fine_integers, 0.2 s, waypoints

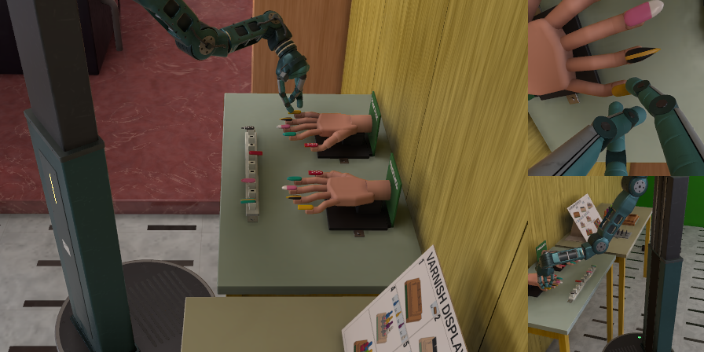R 554 -74 99, 4 -26 -97, -14 96 -26, 30, tips 0 28 140, 19 11 161, -18 10 161. Base. Camera -514 -1333 1151, 47 62 -63, 81 -59 3
55356,-7411,9904,-2246,30860,-4069,3039,0,2799,14003,1886,1089,16087,-1794,1036,16136,0,0,0

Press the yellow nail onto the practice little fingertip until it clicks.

55365,-7404,9901,-2245,30862,-4070,2732,0,3157,13823,1562,912,16061,-1399,789,16020,12,0,0
